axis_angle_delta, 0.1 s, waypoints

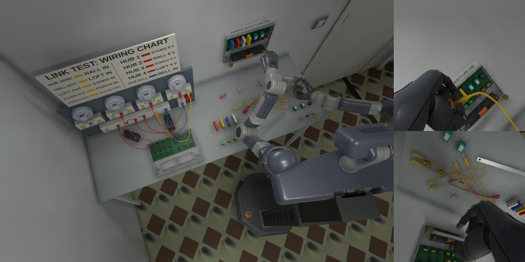R 564 -70 281, 97 26 0, -7 25 -97, 15, tips 15 25 124, 15 68 125, 7 43 75, -10 40 66, -21 39 60. L 622 124 424, 57 -5 -82, -81 8 -58, 0, tips 18 -35 106, 19 -56 108, 7 -45 62, -10 -43 56, -22 -42 51. Base. Camera -113 537 1474, 36 -1 -93, -11 -99 -3

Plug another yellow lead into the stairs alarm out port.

right position: -0.1 0.1 0.0; rotation: 0.37 0.57 -0.73 0.2; gripper: 1.6; thumb: 0.0 0.0 0.0; index: 0.0 0.0 0.0; middle: 0.0 0.0 0.0; ring: 0.0 0.0 0.0; little: 0.0 0.0 -0.1
left position: 0.0 0.8 3.8; thumb: 0.2 -1.2 -0.6; index: 0.3 1.2 -0.9; middle: 0.0 0.0 0.0; ring: 0.0 0.1 0.0; little: 0.1 0.2 0.2
base: 0.0 -0.1 0.0
